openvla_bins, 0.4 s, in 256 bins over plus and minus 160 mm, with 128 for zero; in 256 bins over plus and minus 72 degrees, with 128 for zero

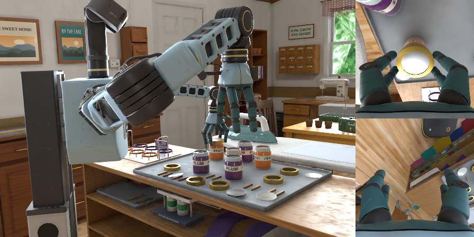R 131 8 826, 4 99 14, -16 -13 98, 112, tips 19 -66 131, 19 66 131, -19 66 131, -19 -66 131. L 176 103 1687, 4 99 14, -80 12 -59, 69, tips 19 43 131, 19 -43 131, -19 -43 131, -19 43 131. Base. Camera 445, -4 -99 -14

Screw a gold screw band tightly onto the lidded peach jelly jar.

128 128 128 128 128 128 255 128 128 128 128 128 128 128 128 128 128 128 128 130 123 123 128 128 128 158 128 128 128 128 128 128 128 128 128 128 128 128 128 128 128
